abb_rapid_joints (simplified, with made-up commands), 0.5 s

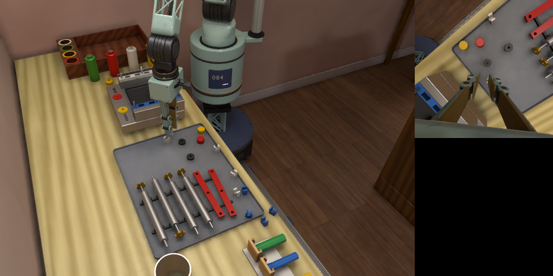R joints 23 34 114 0 32 -87, 659 -272 77, -1 0 -100, 90 -44 -1, 29. Torso joints 34. Base. Camera 1701 -249 980, -73 8 -68, 11 99 0
MoveAbsJ [23.4,34.3,114.3,0.3,31.9,-87.4], v10, fine, tool0;
g_MoveTo 29.3;
Set_torso [33.9];
Set_base [0.0,0.0,0.0];

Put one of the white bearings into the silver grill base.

MoveAbsJ [24.2,35.2,112.6,-0.1,32.3,-87.9], v40, fine, tool0;
Set_base [0.1,0.1,0.0];
